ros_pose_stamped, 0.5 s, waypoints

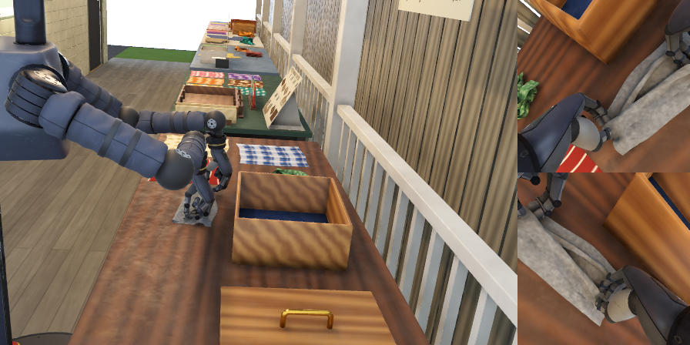R 461 4 22, -49 12 -87, 84 -23 -50, 6, tips 18 40 122, 24 63 125, 6 59 123, -10 41 62, -22 41 54. L 564 185 33, -42 26 -87, -75 44 50, 9, tips 16 -37 122, 23 -61 124, 6 -62 124, -10 -41 62, -22 -40 55. Base. Camera 152 -1453 686, 32 89 -33, 95 -31 8
right_pose: {position: {x: 0.4614, y: 0.0045, z: 0.0222}, orientation: {x: -0.766, y: -0.588, z: 0.161, w: 0.203}}
right_gripper: {position: 0.0063}
right_thumb: {thumb_x: 0.0176, thumb_y: 0.0396, thumb_z: 0.1222}
right_index: {index_x: 0.0242, index_y: 0.0627, index_z: 0.1250}
right_middle: {middle_x: 0.0059, middle_y: 0.0590, middle_z: 0.1234}
right_ring: {ring_x: -0.0099, ring_y: 0.0409, ring_z: 0.0621}
right_little: {little_x: -0.0221, little_y: 0.0406, little_z: 0.0545}
left_pose: {position: {x: 0.5639, y: 0.1853, z: 0.0326}, orientation: {x: 0.478, y: -0.840, z: -0.224, w: 0.125}}
left_gripper: {position: 0.0092}
left_thumb: {thumb_x: 0.0155, thumb_y: -0.0373, thumb_z: 0.1224}
left_index: {index_x: 0.0234, index_y: -0.0614, index_z: 0.1244}
left_middle: {middle_x: 0.0063, middle_y: -0.0616, middle_z: 0.1242}
left_ring: {ring_x: -0.0100, ring_y: -0.0411, ring_z: 0.0623}
left_little: {little_x: -0.0219, little_y: -0.0401, little_z: 0.0547}
base: {forward: 0.0000, left: 0.0000, turn_left: 0.000}

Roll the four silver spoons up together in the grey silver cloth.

right_pose: {position: {x: 0.4643, y: 0.0027, z: 0.0477}, orientation: {x: -0.776, y: -0.595, z: 0.130, w: 0.163}}
right_gripper: {position: 0.0321}
right_thumb: {thumb_x: 0.0150, thumb_y: 0.0234, thumb_z: 0.1244}
right_index: {index_x: 0.0232, index_y: 0.0707, index_z: 0.1250}
right_middle: {middle_x: 0.0062, middle_y: 0.0707, middle_z: 0.1248}
right_ring: {ring_x: -0.0102, ring_y: 0.0412, ring_z: 0.0651}
right_little: {little_x: -0.0217, little_y: 0.0399, little_z: 0.0580}
left_pose: {position: {x: 0.5668, y: 0.1847, z: 0.0554}, orientation: {x: 0.479, y: -0.852, z: -0.183, w: 0.104}}
left_gripper: {position: 0.0318}
left_thumb: {thumb_x: 0.0152, thumb_y: -0.0233, thumb_z: 0.1239}
left_index: {index_x: 0.0238, index_y: -0.0698, index_z: 0.1251}
left_middle: {middle_x: 0.0061, middle_y: -0.0700, middle_z: 0.1250}
left_ring: {ring_x: -0.0100, ring_y: -0.0412, ring_z: 0.0659}
left_little: {little_x: -0.0210, little_y: -0.0395, little_z: 0.0582}
base: {forward: 0.0001, left: 0.0000, turn_left: 0.000}
